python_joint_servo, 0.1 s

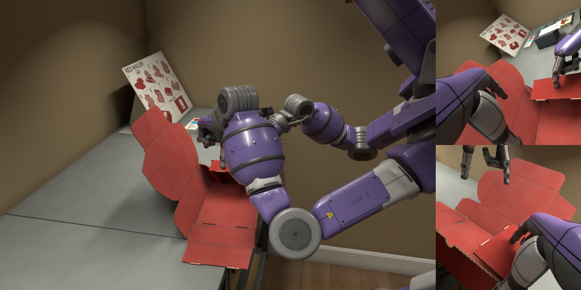R joints 69 29 -32 117 49 -71 22, 528 -20 878, 6 36 -93, 83 51 25, 55, tips 16 -1 125, 15 95 125, 6 44 70, -10 41 62. L joints 82 33 -19 109 59 -90 2, 572 142 973, 15 -11 -98, -77 61 -19, 57, tips 15 3 125, 15 -95 126, 6 -44 74, -10 -41 65. Torso joints 328. Base. Camera 152 1011 1385, 40 -84 -37, -90 -43 0
right.servo_j([1.197, 0.509, -0.560, 2.040, 0.862, -1.246, 0.388])
right.gripper.move(0.055)
right.move_thumb(0.016, -0.001, 0.125)
right.move_index(0.015, 0.095, 0.125)
right.move_middle(0.006, 0.044, 0.070)
right.move_ring(-0.010, 0.041, 0.062)
left.servo_j([1.436, 0.572, -0.333, 1.910, 1.024, -1.577, 0.033])
left.gripper.move(0.057)
left.move_thumb(0.015, 0.003, 0.125)
left.move_index(0.015, -0.095, 0.126)
left.move_middle(0.006, -0.044, 0.074)
left.move_ring(-0.010, -0.041, 0.065)
torso.move(0.328)
base.move(0.000, 0.000, 0.000)

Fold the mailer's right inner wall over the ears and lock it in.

right.servo_j([1.199, 0.507, -0.566, 2.033, 0.860, -1.254, 0.390])
right.gripper.move(0.058)
right.move_thumb(0.015, -0.003, 0.124)
right.move_index(0.015, 0.097, 0.126)
right.move_middle(0.006, 0.044, 0.074)
right.move_ring(-0.010, 0.040, 0.066)
left.servo_j([1.488, 0.558, -0.339, 1.938, 0.939, -1.608, 0.162])
left.gripper.move(0.051)
left.move_thumb(0.015, 0.000, 0.125)
left.move_index(0.015, -0.093, 0.126)
left.move_ring(-0.010, -0.041, 0.066)
